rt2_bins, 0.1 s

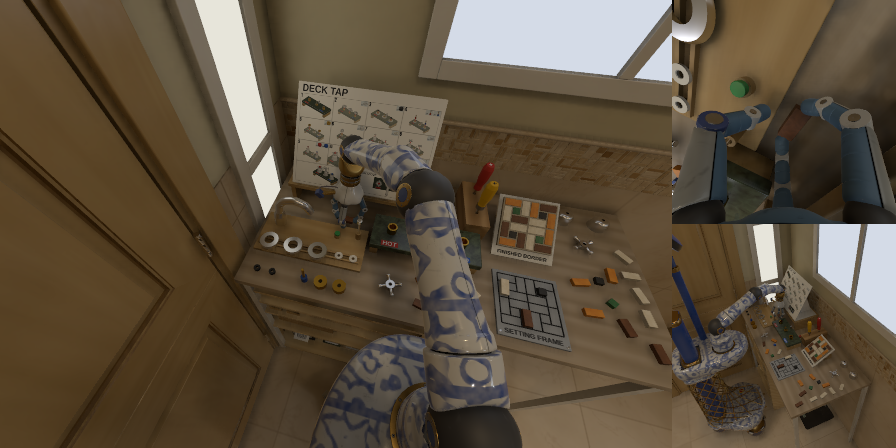R 566 281 28, -20 1 -98, 98 -6 -20, 44, tips 0 -26 144, 29 13 146, -29 13 146. Base. Camera 12 170 750, 58 15 -80, 25 -97 0

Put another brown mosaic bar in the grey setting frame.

0 127 128 131 127 131 131 203 128 128 128 128 128 128 128 128 128 128 128 128
